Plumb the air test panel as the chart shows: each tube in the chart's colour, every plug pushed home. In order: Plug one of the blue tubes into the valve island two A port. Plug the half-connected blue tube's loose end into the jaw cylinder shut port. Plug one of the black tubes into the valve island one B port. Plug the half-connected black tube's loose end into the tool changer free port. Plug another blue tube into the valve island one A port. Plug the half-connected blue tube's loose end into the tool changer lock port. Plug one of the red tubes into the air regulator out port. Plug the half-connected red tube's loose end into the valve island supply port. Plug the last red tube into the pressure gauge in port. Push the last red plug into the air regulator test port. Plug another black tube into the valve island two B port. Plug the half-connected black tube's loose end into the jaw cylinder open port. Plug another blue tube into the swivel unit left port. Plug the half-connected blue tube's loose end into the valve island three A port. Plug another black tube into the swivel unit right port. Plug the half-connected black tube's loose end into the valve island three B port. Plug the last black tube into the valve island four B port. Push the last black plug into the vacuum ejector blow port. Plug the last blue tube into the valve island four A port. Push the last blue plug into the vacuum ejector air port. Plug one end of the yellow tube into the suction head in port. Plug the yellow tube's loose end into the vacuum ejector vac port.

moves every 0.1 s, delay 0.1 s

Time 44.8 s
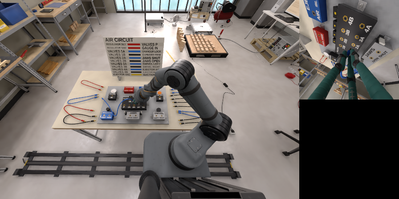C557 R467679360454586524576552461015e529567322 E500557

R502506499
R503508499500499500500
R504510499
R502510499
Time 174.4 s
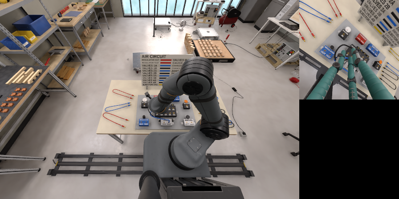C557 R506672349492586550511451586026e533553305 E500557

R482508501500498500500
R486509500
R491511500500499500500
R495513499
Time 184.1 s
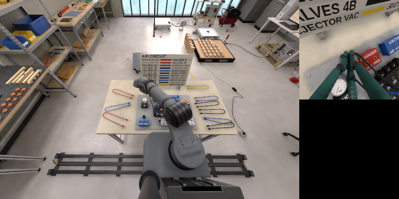C557 R505731423541586529583451528010e499630362 E500557

hold
hold
hold
hold
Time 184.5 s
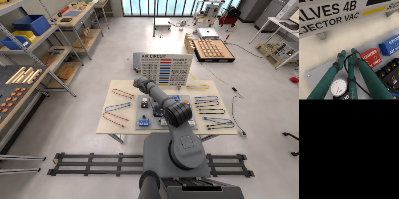C557 R505731423541586529583451528024e499630362 E500557

R499498500
R499496500
R499491499
R499487499
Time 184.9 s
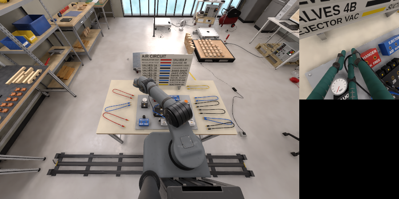C557 R504729423541586529583451528024e499629362 E500557

R498483497500499500500
R497482495500498500500
R496481492500495500500
R496482488500492500500
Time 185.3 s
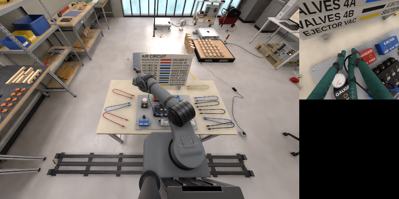C557 R503722421540586531582451530024e499620363 E500557

R496483483500488500500
R496484479499485500500
R495485477499484499500e509475482
R494485477499483499500
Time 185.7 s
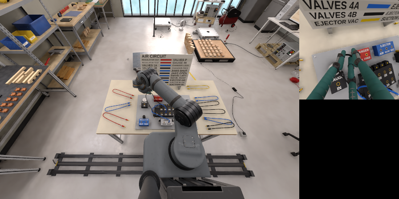C557 R501715414533586538575451545024e500606359 E500557

R495486476499483500500
R495486477499483500500
R495488479499485500500
R496490483499488500500
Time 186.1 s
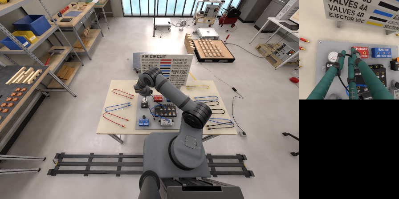C557 R499709404523586546560450563024e505597350 E500557

R497493489499492500500
R498496493499495500500
hold
hold
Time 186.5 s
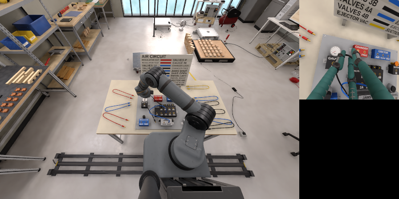C557 R497706399517586548553451569024e508592345 E500557

hold
R500500500
hold
R499498500
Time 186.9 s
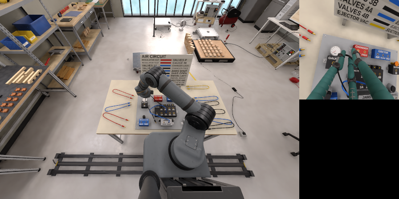C557 R497706399517586547553451569024e508591345 E500557

R497496499
R493491499
R488485498
R483478497
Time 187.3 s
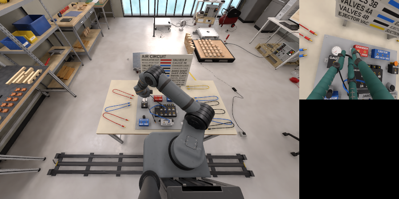C557 R495703399517586547553451569024e507590344 E500557

R480474496500500499500
R478471494500498499500
R478470492500497500500
R480470489500495500500
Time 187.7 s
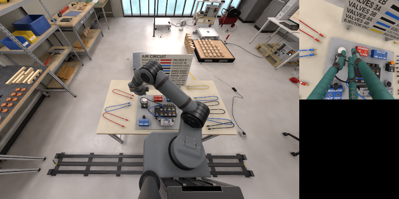C557 R486691396517586548551451571024e503581341 E500557

R483470486500493500500
R485472484500491500500
R487475485500491499500
R490480487500493499500
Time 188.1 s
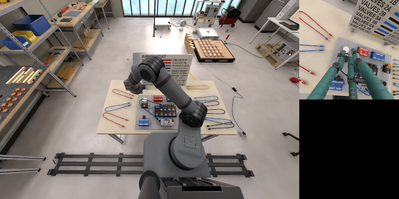C557 R478677389510586550542451577024e503568333 E500557

R493487491500495500500
R496493495
hold
hold
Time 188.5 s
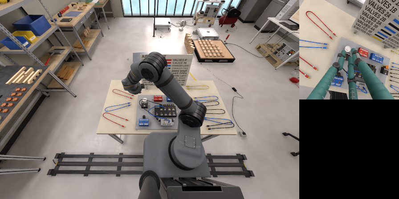C557 R476673386508586550538451578024e504565330 E500557

hold
hold
R500501499499501500500
R501502497499504499500e499504499
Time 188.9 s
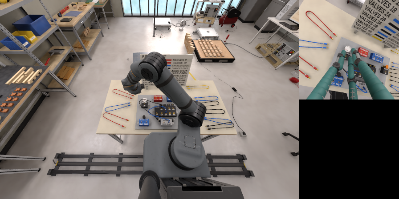C557 R476673386508586550538451578024e504565331 E500557

R502504494498508499500
R503505491497512499500
R503507489497515499500
R503509487496517498500
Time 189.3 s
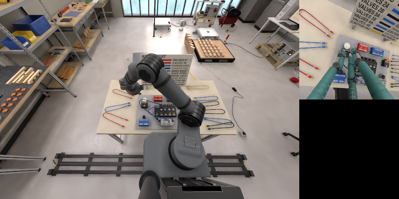C557 R477675383516588545548453574024e501567331 E500557

R504509487495518498500
R505508487495518498500
R505508487496518498500
R504508487496518498500
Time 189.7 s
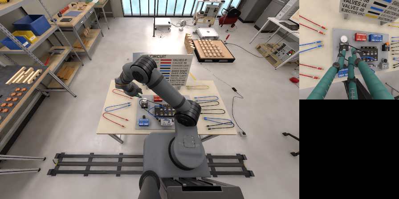C557 R480679377530590531568456559024e493571333 E500557

R505509486496518498500
R505509487496518498500
R505509487496518499500
R505509487495517499500
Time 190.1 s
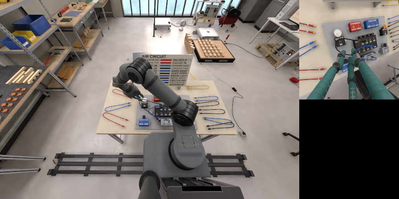C557 R481683372539590518579457544024e490574336 E500557

R505508487495517498500
R504509487496518498500
R504509487496518499500
R505509487496518499500
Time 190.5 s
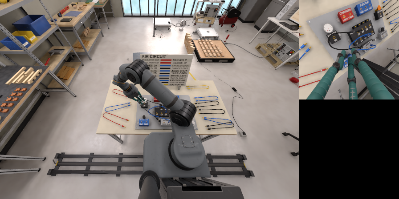C557 R483687366544590501587457524024e487579341 E500557

R506508487495518498500
R506508487495518498500
R505509487496518499500
R505509487496518499500
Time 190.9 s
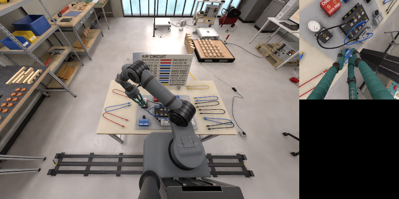C557 R486691360543588481590456500024e488585347 E500557

R505509487495517498500
R505510488496517499500
R504514489497514499500
R504517491497511499500
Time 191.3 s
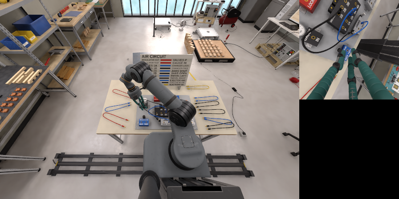C557 R488695355539586467587454482024e489589351 E500557

R502518495498507500500
R500518498499504500500
R500515499
R500510500
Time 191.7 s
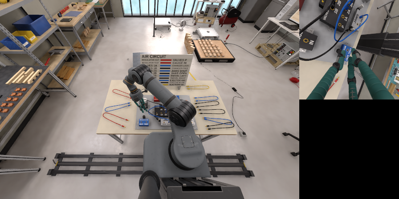C557 R489703353537584460584452476024e490596354 E500557

R500505500
hold
hold
hold
R501501503500500500509
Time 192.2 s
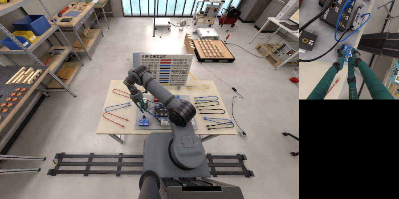C557 R489704353537584461584452476024e489598354 E500557

R502503506
R503506510
R504509513
R506511515
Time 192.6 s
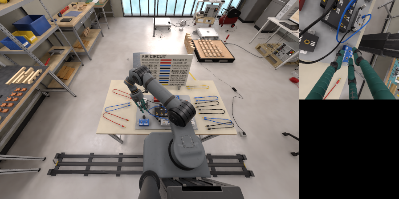C557 R489706355537584461584452476033e490600356 E500557

R505511516
R504512514
R502513511
R500514506
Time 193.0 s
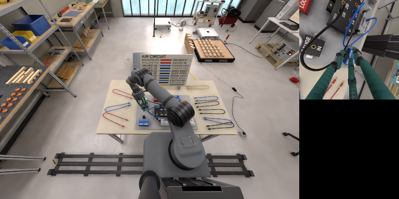C557 R491711362537584460584452476033e491607359 E500557

R498513502
R497511501
R497509501
R498507500
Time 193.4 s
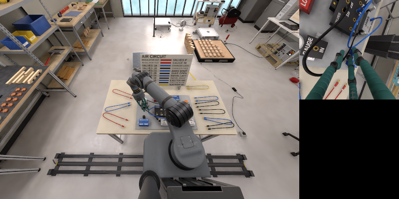C557 R491716363537584460584452476033e491613360 E500557

R499504500
hold
hold
R500500500501500500467
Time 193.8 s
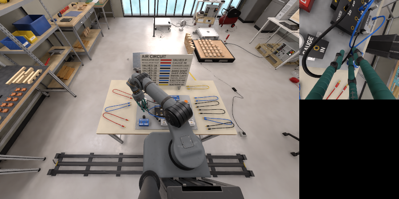C557 R490718363537584461584452476033e490615359 E500557

hold
R500500500500500500500
hold
hold
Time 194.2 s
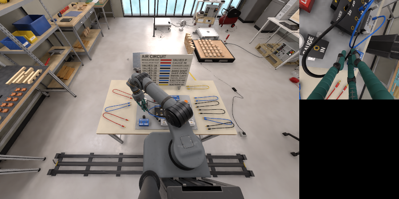C557 R490718363537585461584452475013e490615359 E500557

hold
hold
hold
hold
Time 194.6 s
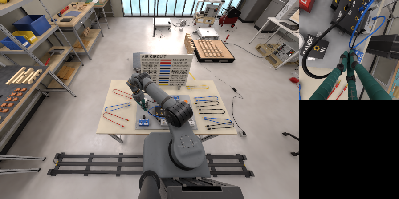C557 R490718363537585461584452475007e490615359 E500557

R501498500
R501497500
R501495500
R501495500
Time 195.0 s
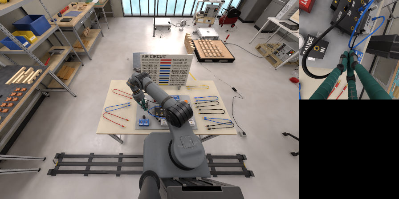C557 R491717363537585461584452475007e491614359 E500557

R501495500
R501496500
hold
hold
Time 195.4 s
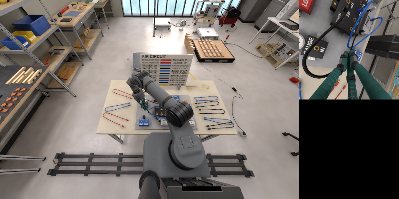C557 R491715363537585461584452475007e491612359 E500557

hold
hold
R498498501500502500500
R495496503500505500500
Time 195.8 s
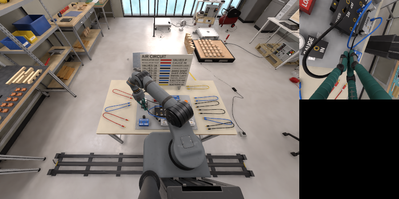C557 R491715363537585461584452475007e491612360 E500557

R491494505500508500500
R487492507500511500500
R483489509500515500500
R481488510500517501500
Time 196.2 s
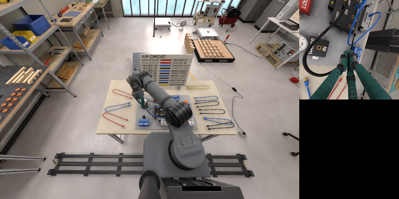C557 R487713365532585457581452466007e491613361 E500557

R480488510500518501500
R480487510500519500500
R480487510500518500500
R481487508500518500500
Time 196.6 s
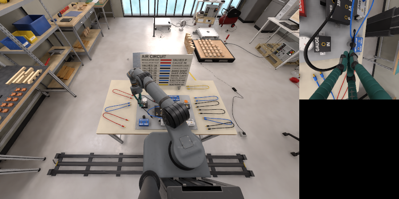C557 R479707370519585450569452445007e493616363 E500557

R484486506500518500500
R488486504499518500500
R491485502499519501500
R492484500500519501500
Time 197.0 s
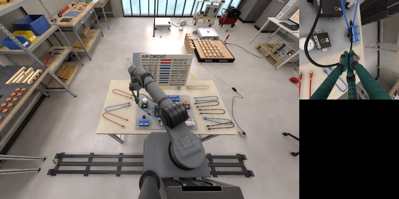C557 R471700373504584446549452427007e496613365 E500557

R493483498501518500500e516466503
R494483497500518500500e518471501
R494484498500518501500e516471500
R495486499499519501500e514472500
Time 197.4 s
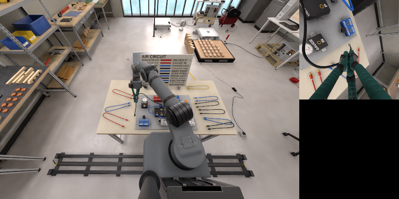C557 R469694372491585448530452417007e501603366 E500557

R497489498499518500500e515474497
R499493498500518500500e515476497
R501498498500518500500
R503501498500518500500
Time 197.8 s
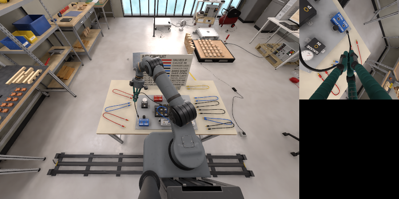C557 R467689371476585453506452412007e508591365 E500557

R504504498500518501500
R505505498500518501500
R506505498500518500500
R506505498500518500500
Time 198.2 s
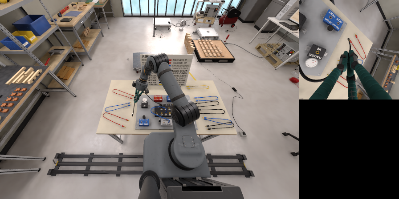C557 R469691370463585461482452414007e514585364 E500557

R506508498499518500500
R506512499499518500500
R507516500500518500500
R507520499500518500500
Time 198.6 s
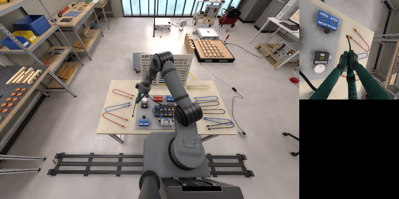C557 R471695370454584472459452423007e519582363 E500557

R508522499500518500500
R508523499500518500500
R508524500500519500500
R508523500501518500500
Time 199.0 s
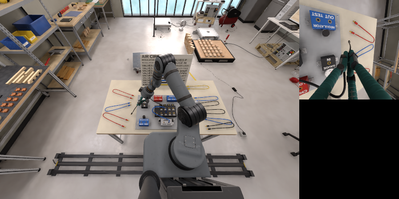C557 R475704369449585485439452437007e521586363 E500557

R507520500501516500500
R505517500501514500500
R503513501500510500500
R502508501500506500500
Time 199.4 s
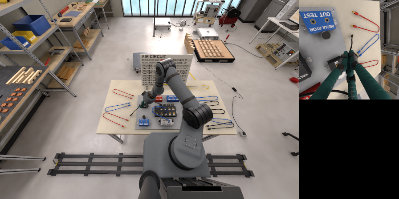C557 R478714369447585499425452454007e522594361 E500557

R501503501
R500501500500501500500
R500500500
hold
